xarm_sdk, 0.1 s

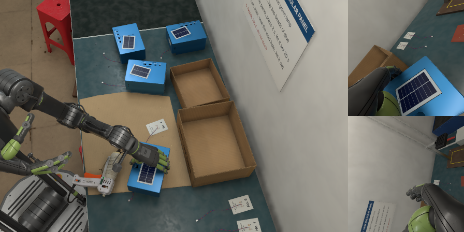R 366 117 1408, 19 98 10, 90 -13 -41, 96, tips 15 -12 123, 21 106 124, 4 106 126, -13 107 122, -28 102 104. L 463 350 846, -1 2 -100, -94 -34 0, 96, tips 15 24 116, 21 -119 116, 4 -118 118, -12 -118 115, -28 -110 98. Camera 756 -16 2083, -24 44 -87, 84 54 4
right.set_servo_cartesian([366.0, 116.8, 1407.9, -75.8, -64.9, -23.8])
right.set_gripper_position(850)
right.move_thumb(14.9, -12.2, 122.5)
right.move_index(21.1, 105.5, 123.9)
right.move_middle(3.9, 105.7, 125.7)
right.move_ring(-12.6, 107.0, 121.5)
right.move_little(-27.5, 101.9, 103.6)
left.set_servo_cartesian([462.8, 350.5, 846.2, -180.0, 0.9, -69.9])
left.set_gripper_position(850)
left.move_thumb(15.5, 24.1, 116.4)
left.move_index(20.9, -118.9, 116.0)
left.move_middle(4.1, -118.3, 118.0)
left.move_ring(-12.3, -118.3, 115.1)
left.move_little(-28.0, -110.2, 97.8)

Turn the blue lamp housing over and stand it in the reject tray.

right.set_servo_cartesian([366.3, 117.2, 1407.5, -76.3, -65.0, -23.3])
right.move_thumb(15.0, -12.1, 122.6)
right.move_index(21.1, 105.6, 123.9)
right.move_middle(4.0, 105.9, 125.7)
right.move_ring(-12.6, 106.6, 121.7)
right.move_little(-28.0, 104.2, 102.1)
left.set_servo_cartesian([462.6, 350.0, 846.6, -180.1, 0.8, -70.0])
left.move_thumb(12.8, 8.2, 121.9)
left.move_index(20.2, -103.1, 122.0)
left.move_middle(4.7, -109.9, 120.3)
left.move_ring(-12.3, -111.8, 117.6)
left.move_little(-28.1, -110.2, 97.8)
